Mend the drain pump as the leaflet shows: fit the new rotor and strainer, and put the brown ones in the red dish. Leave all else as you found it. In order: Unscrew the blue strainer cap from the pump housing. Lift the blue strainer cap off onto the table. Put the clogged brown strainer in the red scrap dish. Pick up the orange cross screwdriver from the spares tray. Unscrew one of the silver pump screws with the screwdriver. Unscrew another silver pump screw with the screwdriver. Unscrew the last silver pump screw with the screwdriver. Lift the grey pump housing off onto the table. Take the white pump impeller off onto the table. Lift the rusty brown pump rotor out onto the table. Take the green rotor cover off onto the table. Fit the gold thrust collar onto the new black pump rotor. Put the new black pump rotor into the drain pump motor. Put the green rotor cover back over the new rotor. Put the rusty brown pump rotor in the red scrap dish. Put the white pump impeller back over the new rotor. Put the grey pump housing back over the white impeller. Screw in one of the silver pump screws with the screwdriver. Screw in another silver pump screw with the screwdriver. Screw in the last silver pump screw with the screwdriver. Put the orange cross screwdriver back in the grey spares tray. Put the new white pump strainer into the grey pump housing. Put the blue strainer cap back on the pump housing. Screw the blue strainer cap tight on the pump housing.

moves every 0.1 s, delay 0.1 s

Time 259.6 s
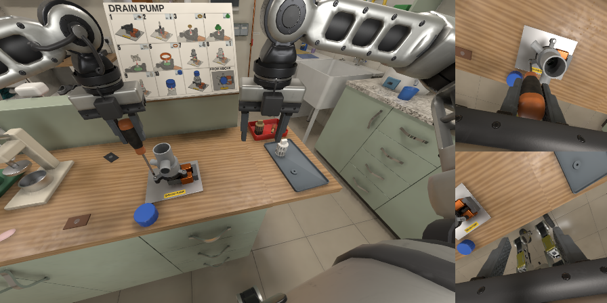C544 R519557319500600500600500494067e590515312 L442561323499600503585500552029e398522267 E480544

L500501499500441500500
L500500499500442500500
L500500499500441500500e501493499
L500500499500441500500
L500499500500441500500
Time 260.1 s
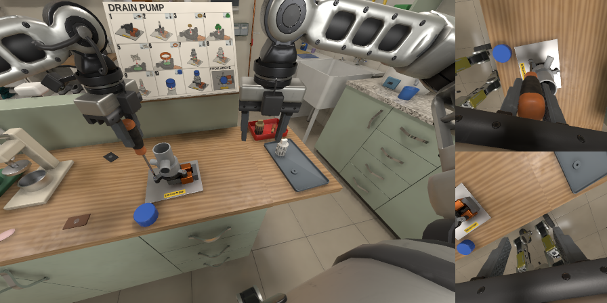C544 R520557319500600500600500494067e590515312 L442561322497600500491500600029e399519267 E480544

L500500500500441500500
L500500499500441500500
L501500499500441500500
L501500500500441500500
L501500501500441500500
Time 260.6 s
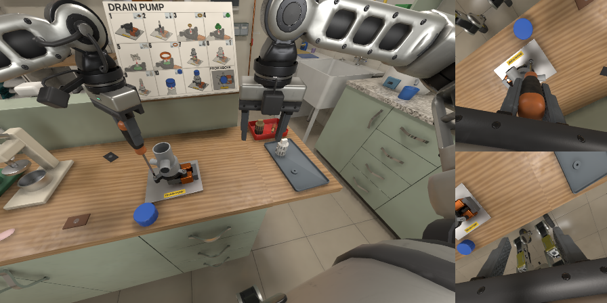C544 R520557319500600500600500494067e590515312 L442561322499600497406500535029e399518267 E480544

L501499501500441500500
L501499500500441500500
L500500500500441500500
L500500500500441500500
L500500501500441500500
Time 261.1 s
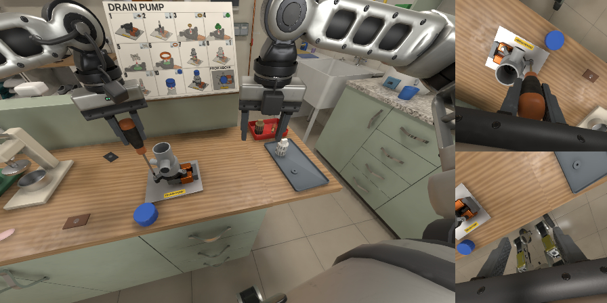C544 R520557319500600500600500494067e590515312 L443561323502600498436500423029e399517267 E480544

L500500501500441500500
L500500501500441500500
L500500500500445500500e499492497
L500503500500466500500
L500507500500492500500
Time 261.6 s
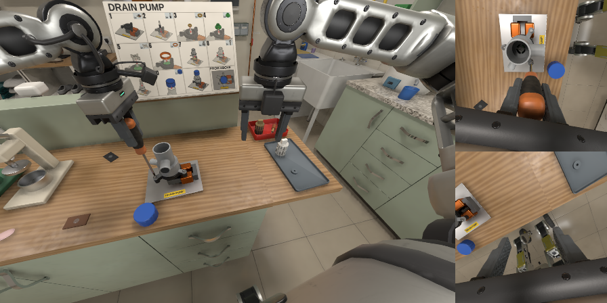C544 R519557319500600500600500494067e590515312 L443562323503600501515500401029e398514265 E480544

L500505500499523500500
L500502500499547500500
L500502499500557500500
L500502499500560500500
L500502499500560500500
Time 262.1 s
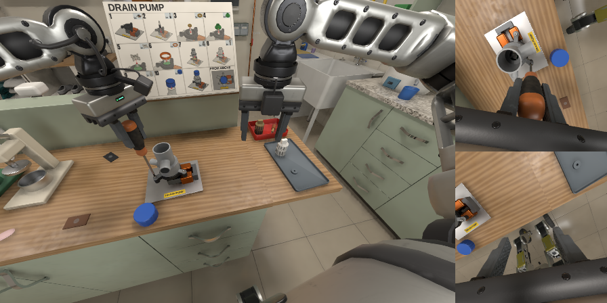C544 R519557319500600500600500494067e590515312 L443562323502600498441500420029e399517267 E480544

L500502500500560500500
L499502500500560500500
L499502500500560500500
L499502500500560500500
L499502500500560500500
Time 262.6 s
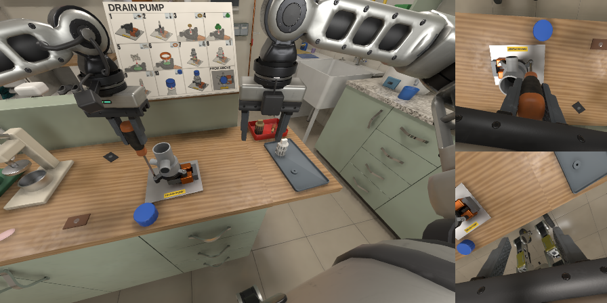C544 R520557319500600500600500494067e590515312 L442562322499600497402499518029e399519268 E480544

L499502500500561500500
L499502500500561500500
L499502501500560500500e498500498
L499502501500560499500
L500502501500560499500
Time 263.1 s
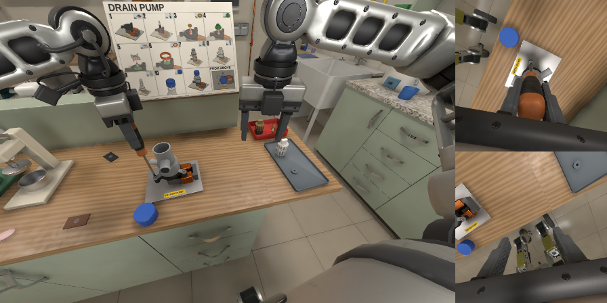C544 R520557319500600500600500494067e590515312 L442562322497600500474500596029e399520267 E480544

L500502501500560500500
L500502501500560500500
L500502501500560499500
L500502501500560499500
L501502501500560500500
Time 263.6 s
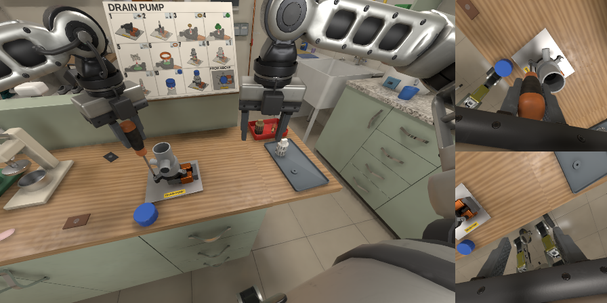C544 R520557319500600500600500494067e590515312 L442562323498600503575500566029e398522267 E480544

L501502501500560500500
L501502501500556500500
L500502500500536500500
L500502500
hold
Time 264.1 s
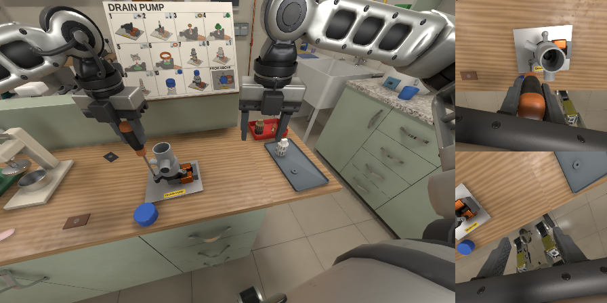C544 R519557319500600500600500494067e590515312 L442562323500600503600500496029e397523267 E480544

hold
L500497500
L500493500499497500500
L500493500500476500500
L500497500500453500500
L500501500500443500500e500495499
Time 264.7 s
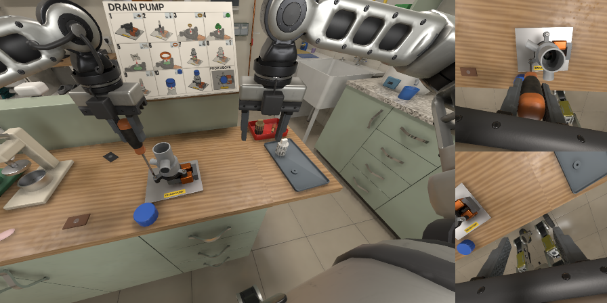C544 R519557319500600500600500494067e590515312 L442560323499600503595500532029e398522267 E480544

L500502499500441500500
L500501499501441500500
L500500499501441500500
L500500499500441499500
L500500499500441499500
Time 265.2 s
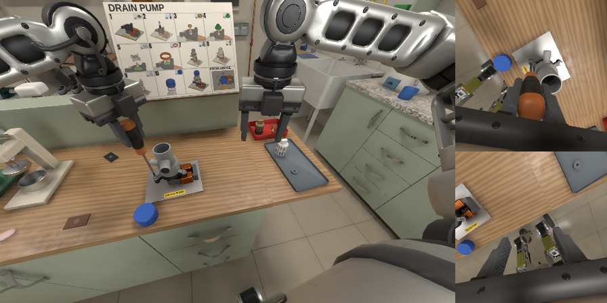C544 R519557319500600500600500494067e590515312 L442561323497600501524499597029e399520267 E480544

L500500500500441500500
L501500500500441500500
L501499500500441500500e501493499
L500499500500441500500
L500500500500441500500
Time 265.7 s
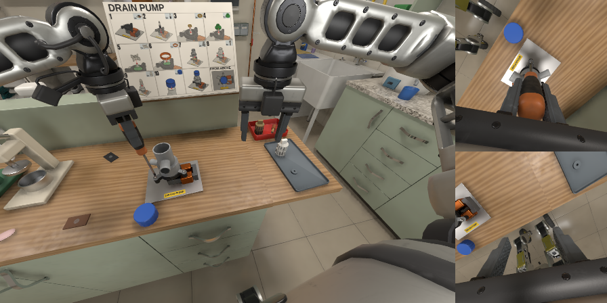C544 R520557319500600500600500494067e590515312 L442561322498600498416500555029e399518267 E480544

L501500500500441500500
L501500500500441500500
L500500500500441500500
L500500500500441500500
L501499500500441500500
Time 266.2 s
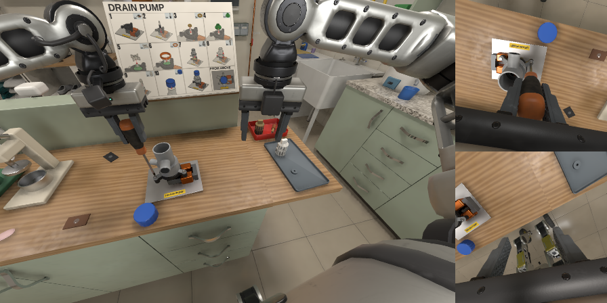C544 R519557319500600500600500494067e590515312 L442561322501600498409500459029e399516267 E480544

L501499501500441500500
L500500501500441500500
L499500501500441500500
L500500500500445500500
L500504500500466500500e499495498
